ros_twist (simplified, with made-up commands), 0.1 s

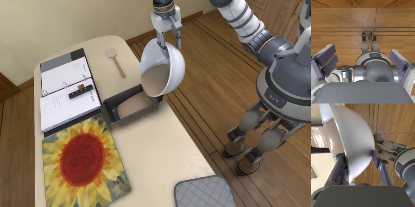R 414 -271 252, -10 -1 -99, -99 1 10, 46. L 265 96 291, 0 0 -100, 0 -100 0, 120. Camera 660 226 656, -16 -58 -80, -89 43 -13

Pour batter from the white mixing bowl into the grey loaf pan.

right_twist: {linear: {x: 0.000, y: 0.000, z: 0.000}, angular: {x: 0.00, y: 0.00, z: 0.00}}
right_gripper: {position: 0.045}
left_twist: {linear: {x: 0.000, y: 0.000, z: 0.000}, angular: {x: 0.00, y: 0.00, z: 0.00}}
left_gripper: {position: 0.120}
